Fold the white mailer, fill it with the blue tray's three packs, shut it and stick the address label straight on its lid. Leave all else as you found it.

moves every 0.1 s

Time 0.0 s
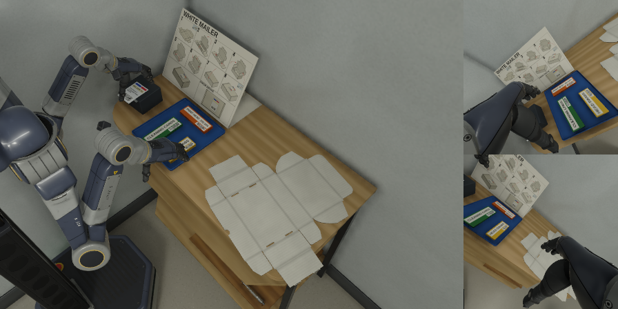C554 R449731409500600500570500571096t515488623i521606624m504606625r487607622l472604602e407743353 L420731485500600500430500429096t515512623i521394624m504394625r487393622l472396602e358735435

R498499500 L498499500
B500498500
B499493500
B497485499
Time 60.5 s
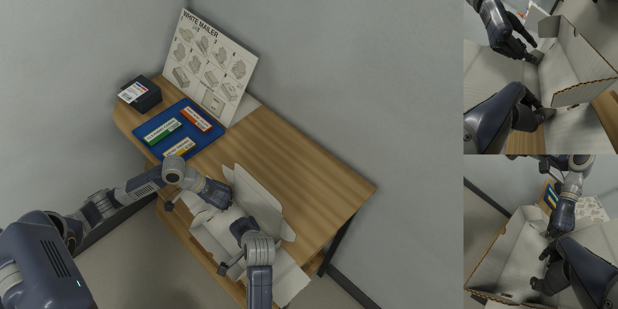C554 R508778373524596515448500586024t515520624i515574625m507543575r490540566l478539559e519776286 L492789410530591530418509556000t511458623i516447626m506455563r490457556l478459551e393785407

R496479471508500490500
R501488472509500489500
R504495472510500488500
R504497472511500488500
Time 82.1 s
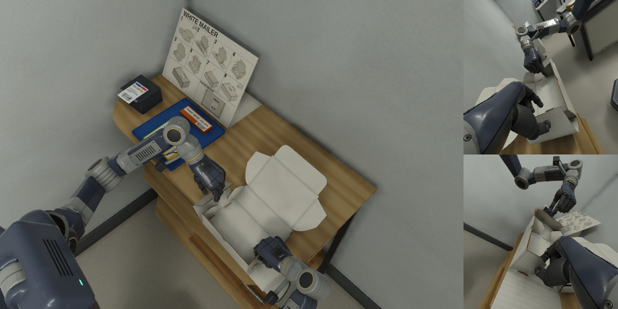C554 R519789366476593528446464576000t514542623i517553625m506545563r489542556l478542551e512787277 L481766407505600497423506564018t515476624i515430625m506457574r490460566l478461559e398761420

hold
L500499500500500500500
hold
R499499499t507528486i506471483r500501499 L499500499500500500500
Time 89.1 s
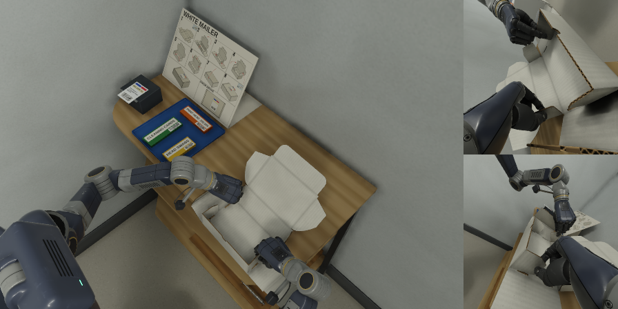C554 R519789366477593528446464576000t515542623i516553625m506545563r490543556l478542551e512787277 L500782417533578553417497556000t515458623i517446625m506456564r490459557l478459551e394770417

L491504492511500487500t505471484m500499499r500498499l500499499
L491505492507501491500
L492505493500501499500
L493506494493500507500
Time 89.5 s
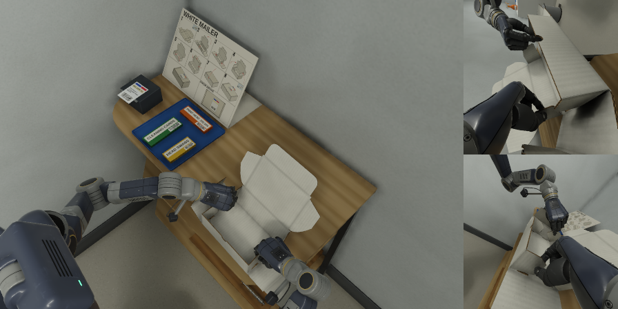C554 R519789366477593528446464576000t515542623i516553625m506545563r490543556l478542551e512787277 L497783414542568560417501556000t515457623i517446625m506455563r490457556l478458550e387778413

L494507495489500512500
L495509495487501514500
L495511496486501514500e512485508
L495512497487500514500
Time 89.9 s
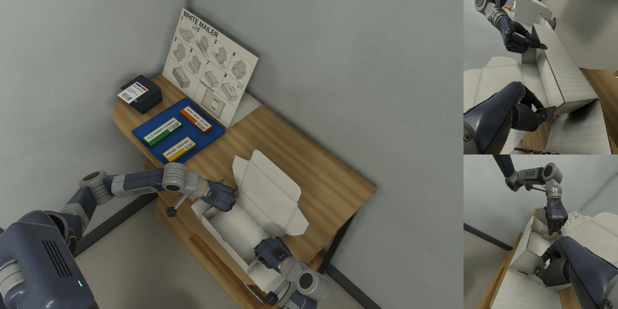C554 R519789366477593528446464576000t515542623i516553625m506545563r490543556l478542551e512787277 L494786411529584546418497557000t515457623i517446625m506454563r490457556l478458550e391772416

L496513498489500513500
L497512499492500509500
L499510501496500505500
L499508501
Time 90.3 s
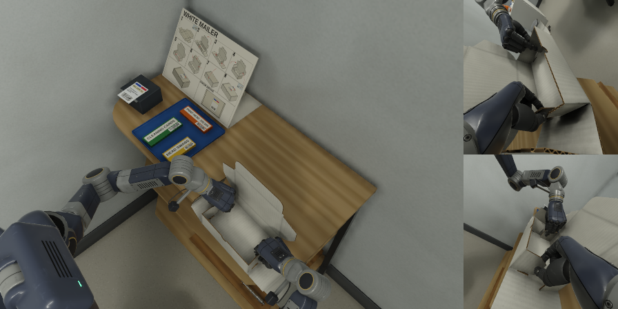C554 R519789366477593528446464576000t515542623i516553625m506545563r490543556l478542551e512787277 L493789410519591537419494558000t515458623i517446625m506454563r490457556l478458550e394770417

R499504500 L499508501
hold
hold
R499504500498497502500
R500505501496495505500
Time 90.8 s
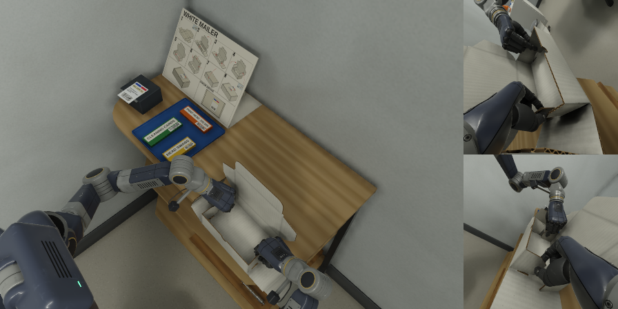C554 R519789366474593526445464575000t515542623i516553625m506545563r490543556l478542551e513786278 L493789410519591537419494558000t515458623i517446625m506454563r490457556l478458550e394770417

R500505502495494506500
R500505502495495506500
R500505501495495505500
R500505501496495505500
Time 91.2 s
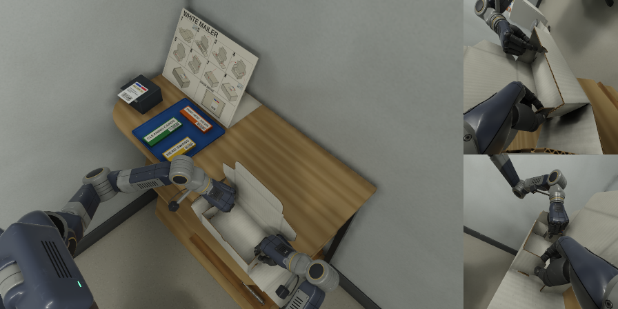C554 R519789366465592517442464573000t515542623i516553625m506545563r490543556l478542551e516782282 L493789410519591537419494558000t515458623i517446625m506454563r490457556l478458550e394770417

R500506501496496505500
R500507501496497504500
R500507501496497504500
R499508501496498504500
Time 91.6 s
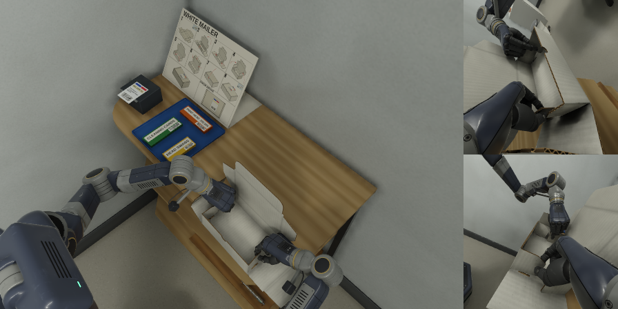C554 R519789367458590511441463572000t516542623i516554625m506545563r490543556l478542551e517779286 L493789410519591537419494558000t515458623i517446625m506454563r490457556l478458550e394770417

Rt508526487
hold
hold
R500508500498499501500
R500508500498498502500 Lt505471485
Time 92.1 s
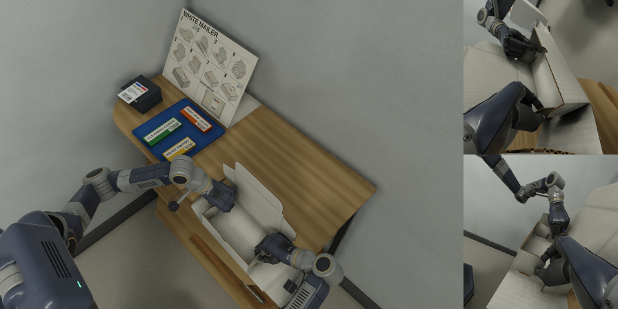C554 R519789367457590510441463572000t516542623i516554625m506545563r490543556l478542551e518778287 L493789410519591537419494558000t515458623i517446625m506454563r490457556l478458550e394770417

R500508500497499502500
R500508500497499502500
hold
hold
